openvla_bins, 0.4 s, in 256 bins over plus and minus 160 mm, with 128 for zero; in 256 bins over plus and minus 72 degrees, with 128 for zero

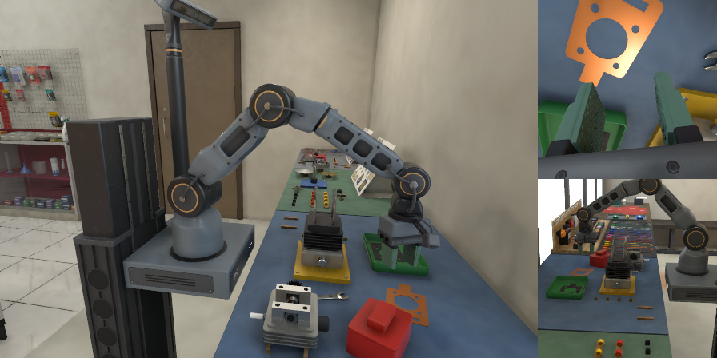R 301 185 676, -1 97 24, -97 5 -24, 45. Base. Camera 456, 1 -97 -25

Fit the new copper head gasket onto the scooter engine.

128 128 128 128 128 128 111 128 128 128
